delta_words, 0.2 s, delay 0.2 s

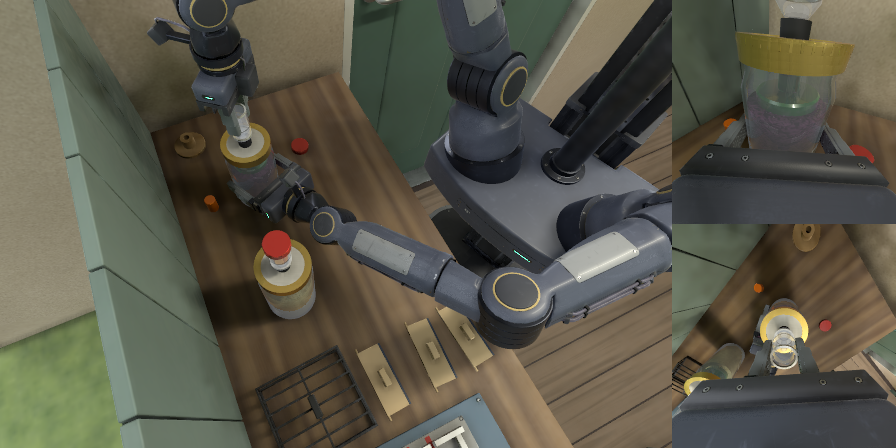R -156 533 456, 0 100 0, 25 0 97, 32. L -160 694 459, -74 19 64, 66 0 76, 91. Base. Camera 764, 1 90 44, 100 -1 0

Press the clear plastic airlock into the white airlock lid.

R right 1 down 11 tipaway 0 close 9 L right 1 up 1 tipaway 0 close 10 B500500500
